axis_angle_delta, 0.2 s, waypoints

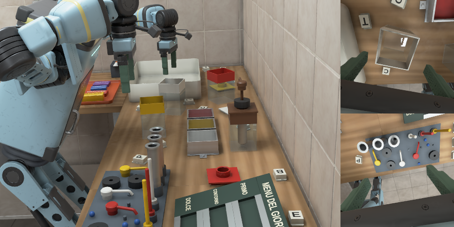R 311 -389 348, 0 0 -100, 0 -100 0, 110. L 397 338 197, 0 -1 -100, -27 -96 1, 110. Base. Camera 468 -1612 684, -4 94 -33, 100 2 -6

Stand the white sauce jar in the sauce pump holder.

right position: 0.0 0.0 0.0; rotation: 0.14 0.96 0.23 0.1
left position: 0.0 0.3 -0.3; rotation: 0.89 0.12 0.43 0.2
base: 0.0 0.0 0.0
